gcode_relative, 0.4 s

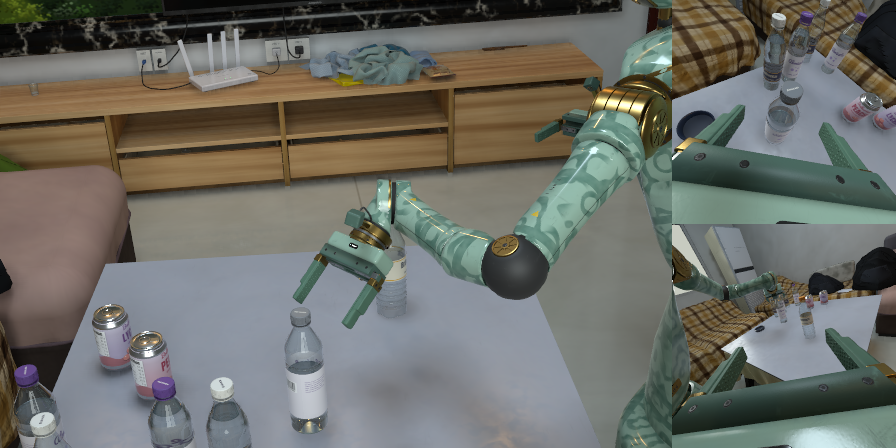R 467 -110 268, 14 99 -6, 99 -14 -7, 110. L 508 612 221, 7 81 -59, 100 -9 0, 104. Camera -310 1484 991, 59 -66 -46, -76 -65 -5

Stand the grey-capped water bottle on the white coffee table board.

T1 G91 G1 X0.0 Y0.1 Z0.0
T2 G91 G1 X5.0 Y29.5 Z-50.9 A0.5 B0.4 C0.0 S104.0
